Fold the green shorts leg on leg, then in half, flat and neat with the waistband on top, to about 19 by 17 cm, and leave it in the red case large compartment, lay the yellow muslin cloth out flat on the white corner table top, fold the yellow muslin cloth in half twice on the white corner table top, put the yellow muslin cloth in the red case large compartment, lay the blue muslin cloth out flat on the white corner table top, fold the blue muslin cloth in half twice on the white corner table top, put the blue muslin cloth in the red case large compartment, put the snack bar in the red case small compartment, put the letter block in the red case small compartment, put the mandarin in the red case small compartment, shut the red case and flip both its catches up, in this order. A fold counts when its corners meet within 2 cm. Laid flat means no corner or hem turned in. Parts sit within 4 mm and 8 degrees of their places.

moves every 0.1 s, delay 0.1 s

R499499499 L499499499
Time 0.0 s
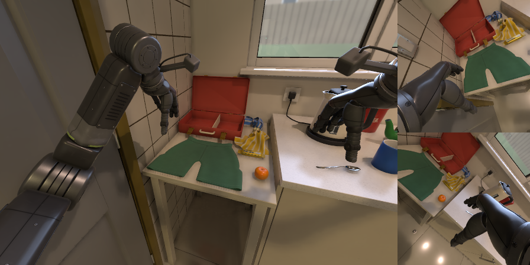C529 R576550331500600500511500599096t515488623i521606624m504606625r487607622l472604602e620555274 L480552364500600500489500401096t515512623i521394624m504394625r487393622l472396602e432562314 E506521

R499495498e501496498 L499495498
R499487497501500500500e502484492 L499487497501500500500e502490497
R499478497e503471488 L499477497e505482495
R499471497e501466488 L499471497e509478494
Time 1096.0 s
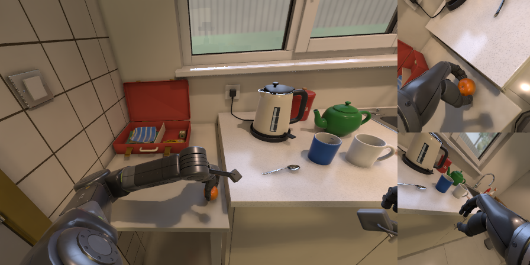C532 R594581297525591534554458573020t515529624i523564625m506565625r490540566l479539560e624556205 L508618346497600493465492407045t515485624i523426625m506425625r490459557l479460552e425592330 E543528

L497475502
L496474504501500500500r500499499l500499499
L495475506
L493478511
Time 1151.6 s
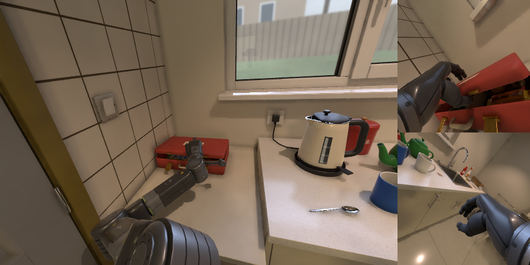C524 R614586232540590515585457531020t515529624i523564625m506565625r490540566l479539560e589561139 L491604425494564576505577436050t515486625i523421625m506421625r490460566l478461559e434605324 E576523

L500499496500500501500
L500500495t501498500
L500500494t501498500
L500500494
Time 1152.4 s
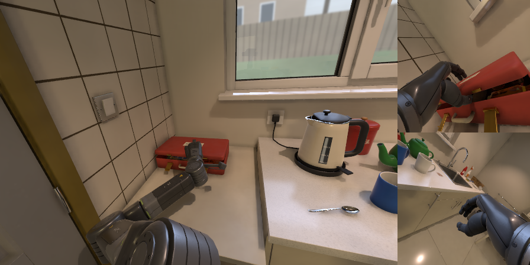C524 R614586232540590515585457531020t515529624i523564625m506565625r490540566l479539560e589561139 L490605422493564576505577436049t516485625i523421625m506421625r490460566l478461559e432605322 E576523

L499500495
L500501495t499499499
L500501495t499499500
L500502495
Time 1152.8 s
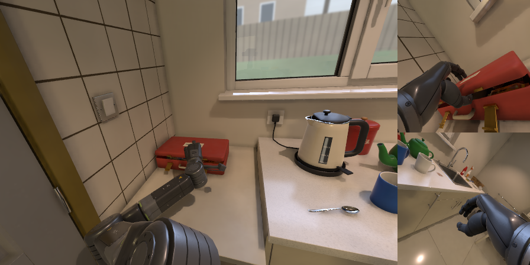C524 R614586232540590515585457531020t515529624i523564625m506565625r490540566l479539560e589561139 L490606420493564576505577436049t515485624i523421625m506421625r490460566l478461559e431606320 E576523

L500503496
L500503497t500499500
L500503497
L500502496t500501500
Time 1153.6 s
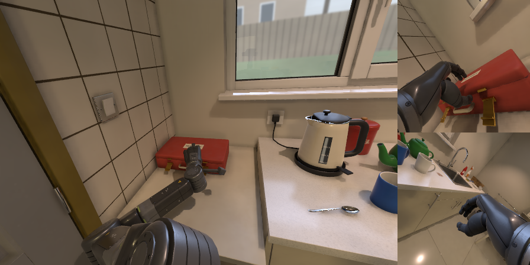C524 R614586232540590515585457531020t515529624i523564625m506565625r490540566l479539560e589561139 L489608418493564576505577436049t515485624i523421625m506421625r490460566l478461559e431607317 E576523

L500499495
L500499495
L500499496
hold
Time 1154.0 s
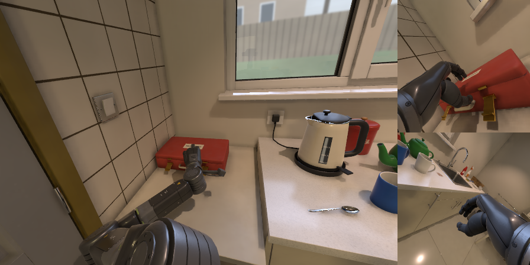C524 R614586232540590515585457531020t515529624i523564625m506565625r490540566l479539560e589561139 L489608416493564576505577436049t515485624i523421625m506421625r490460566l478461559e430607316 E576523

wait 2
L501499498t500506500i500494500m500495500
L501499496501500500500t500511500i500489500m500489500
L501499494t500516500i500485500m500485500
L501499493501500500500t500517500i500484500m500483500e497500497
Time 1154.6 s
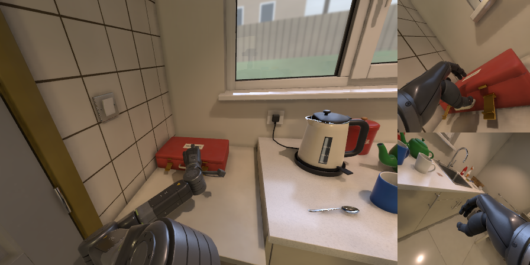C524 R614586232540590515585457531020t515529624i523564625m506565625r490540566l479539560e589561139 L488608415493564577505577436066t515493624i523412626m506413625r490460566l478461559e430608315 E576523

L502499492501500500500t500516499i500488500m500484500e497500497
L502499492502500500500i500492499e498501496
L502499493i500495499e500503495
L503499493502500500500e500503495
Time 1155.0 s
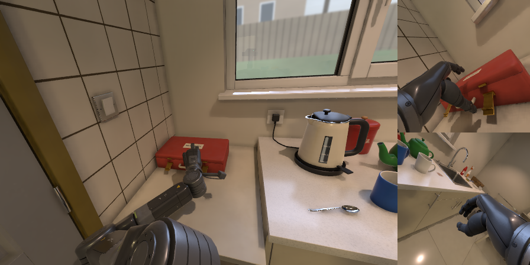C524 R618586233540590515585457531020t515529624i523564625m506565625r490540566l479539560e593561140 L492608413493562578505578438096t515511623i524396625m506394625r490460566l478461559e432609314 E576523

L503499493
L503500493
L504502493
L505503493501500500500
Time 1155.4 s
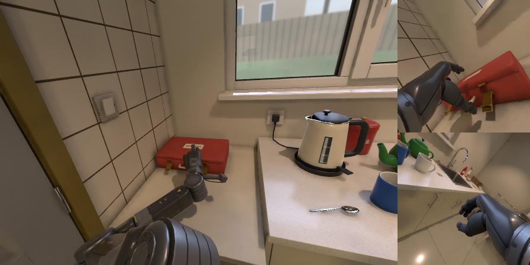C524 R614586232540590515585457531020t515529624i523564625m506565625r490540566l479539560e589561140 L490608410494561579505579439096t515512623i523396625m506394625r490460566l478461559e429610312 E576523

L505503493
L504504494
L505504495
L505504496501500500500
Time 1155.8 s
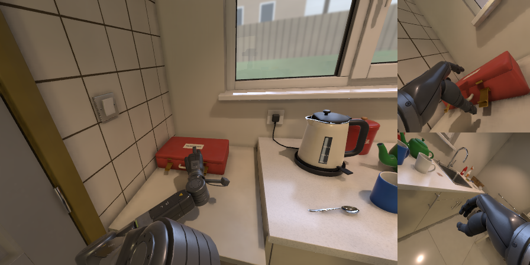C524 R614586232540590515585457531020t515529624i523564625m506565625r490540566l479539560e589561140 L491610408493561579505580440096t515512623i523396625m506394625r490460566l478461559e430611311 E576523

L504504498
L504505499
L504505500
L504504500
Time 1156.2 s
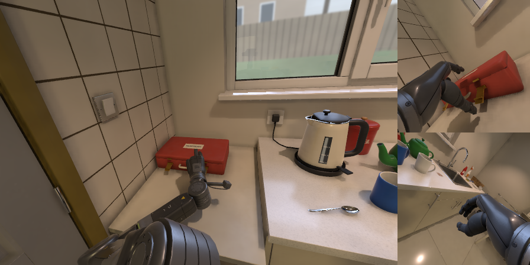C524 R614586232540590515585457531020t515529624i523564625m506565625r490540566l479539560e589561140 L493612407494560580505580440096t515512623i523396625m506394625r490460566l478461559e431613310 E576523

L504505501
L504505501
L503504501
L502502501
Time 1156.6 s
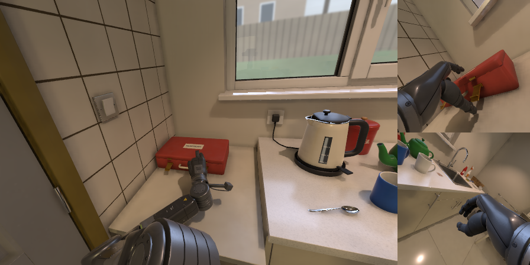C524 R614586232540590515585457531020t515529624i523564625m506565625r490540566l479539560e589561140 L494615408493560580505580440096t515512623i523396625m506394625r490460566l478461559e433614310 E576523

Le499497503
hold
L501499499
hold
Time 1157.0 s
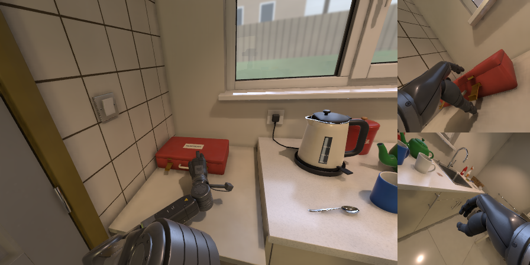C524 R614586232540590515585457531020t515529624i523564625m506565625r490540566l479539560e589561140 L494615408494560580505580440096t515512623i523396625m506394625r490460566l478461559e432614311 E576523

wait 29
L502499501
L502499503
L503499505
L503498505
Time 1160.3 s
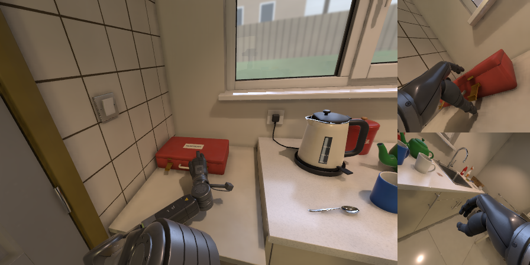C524 R614586232540590515585457531020t515529624i523564625m506565625r490540566l479539560e589561140 L494616409493560580505580440096t515512623i523396625m506394625r490460566l478461559e433614312 E576523

L503498505
L502499505
L502499505
L502499504499501500500
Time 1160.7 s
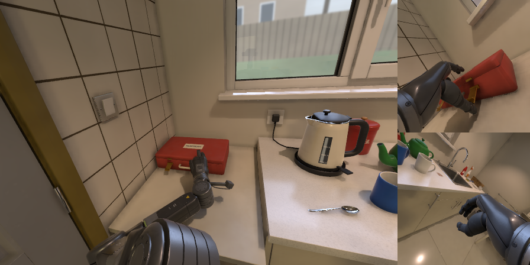C524 R614586232540590515585457531020t515529624i523564625m506565625r490540566l479539560e589561139 L495616412493560580505580440096t515513623i523396625m506394625r490460566l478461559e434614314 E576523

L502498502
L502496501t501498501
L501494500
L501492500t502496501
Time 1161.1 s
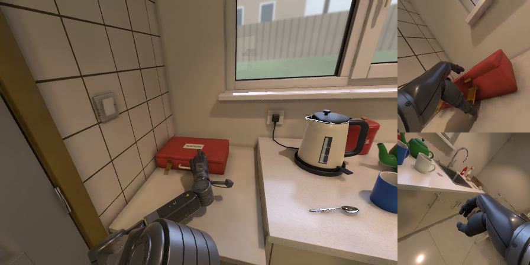C524 R614586232540590515585457531020t515529624i523564625m506565625r490540566l479539560e589561140 L496615413494561579505579439096t514516622i523396625m506394625r490460566l478461559e434613315 E576523

L501492499t502495502
L501492499t502493502
L501493499t502494502
L501493499
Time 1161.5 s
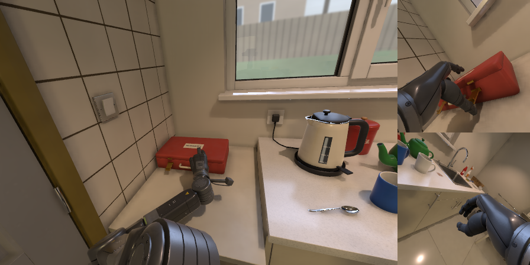C524 R618586233540590515585457531020t515529624i523564625m506565625r490540566l479539560e593562141 L499613413494561579505579439096t515512623i523396625m506394625r490460566l478461559e438613316 E576523

L501492499t501497501
L500492499
L500492500t500499501e498496504
L501493500e498496504
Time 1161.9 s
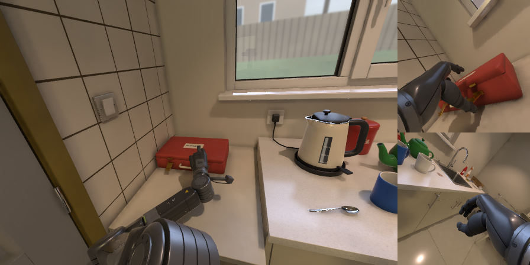C524 R614586232540590515585457531020t515529624i523564625m506565625r490540566l479539560e589561140 L495610412494561579505579439096t516510624i523396625m506394625r490460566l478461559e433612316 E576523

L501493499t499500500e499497503
L501493499e500497502
L501493499t500501500
L501492499
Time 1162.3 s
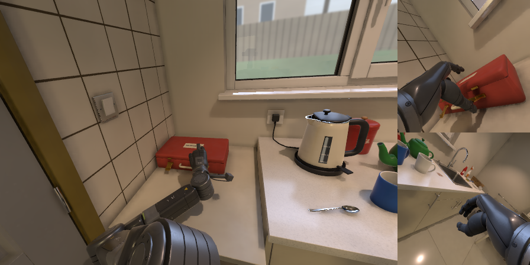C524 R618586233540590515585457531020t515529624i523564625m506565625r490540566l479539560e593561140 L499608413494561579505579439096t515510624i523396625m506394625r490460566l478461559e437611318 E576523

L501492499t500501500
L501492500
L501493500
L501493501
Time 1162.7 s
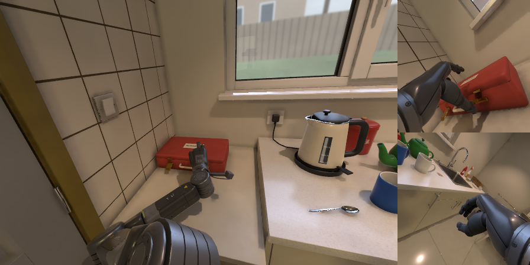C524 R614586232540590515585457531020t515529624i523564625m506565625r490540566l479539560e589561139 L496605412494561579505579439096t515512623i523396625m506394625r490460566l478461559e433610318 E576523

L501493502
L501493502
L502494502
L502494502
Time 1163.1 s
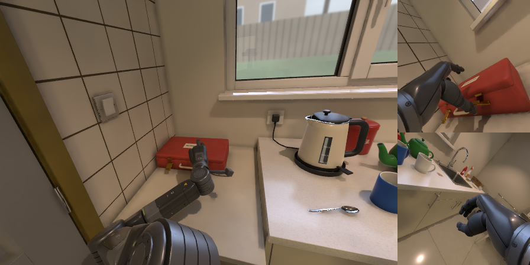C524 R614586232540590515585457531020t515529624i523564625m506565625r490540566l479539560e589561139 L496603413494561579505579439096t515512623i523396625m506394625r490460566l478461559e433609319 E576523

L502494503
L502494503
L502494503
L502494503
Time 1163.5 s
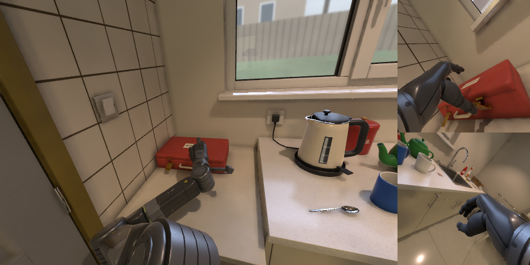C524 R614586232540590515585457531020t515529624i523564625m506565625r490540566l479539560e589561139 L496601415494561579505579439096t515512623i523396625m506394625r490460566l478461559e434609321 E576523

L502495503t499500500
L501497502
L501498501
Lt500499500
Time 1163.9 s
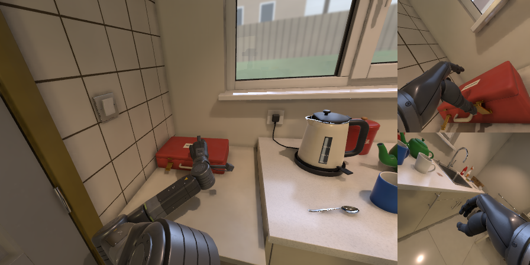C524 R614586232540590515585457531020t515529624i523564625m506565625r490540566l479539560e589561139 L496600416494561579505579439096t514513623i523396625m506394625r490460566l478461559e435608322 E576523

hold
Lt501499500
hold
hold
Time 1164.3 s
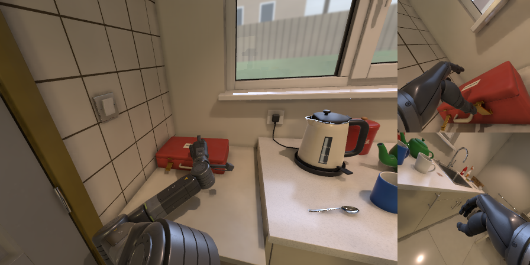C524 R614586232540590515585457531020t515529624i523564625m506565625r490540566l479539560e589561139 L497600416494561579505579439096t515512623i523396625m506394625r490460566l478461559e435608322 E576523

hold
Lt501499500
Lt501498500
Lt501496500
hold
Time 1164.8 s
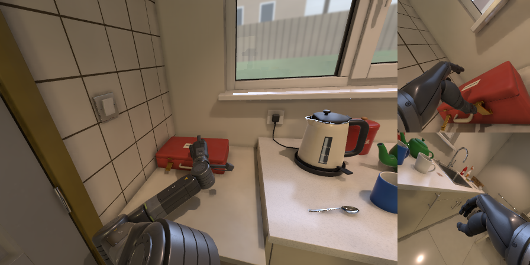C524 R614586232540590515585457531020t515529624i523564625m506565625r490540566l479539560e589561139 L497600416494561579505579439096t516510623i523396625m506394625r490460566l478461559e435608322 E576523

Lt500497501
hold
hold
hold
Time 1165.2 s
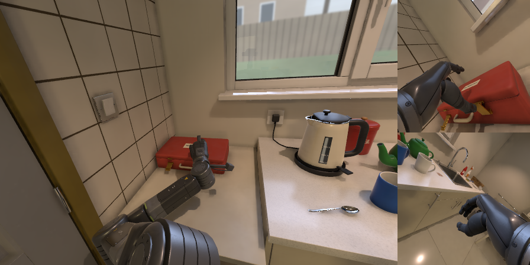C524 R614586232540590515585457531020t515529624i523564625m506565625r490540566l479539560e589561139 L497600416494561579505579439096t516508623i523396625m506394625r490460566l478461559e435608322 E576523

hold
Lt499500500
hold
Lt499503500
Lt500504500
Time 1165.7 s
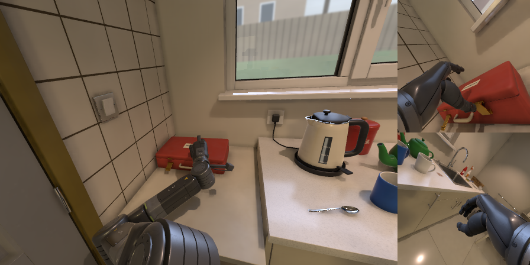C524 R614586232540590515585457531020t515529624i523564625m506565625r490540566l479539560e589561139 L497600416494561579505579439096t515510624i523396625m506394625r490460566l478461559e435608322 E576523

Lt500504499
hold
hold
L501499500
L501499502
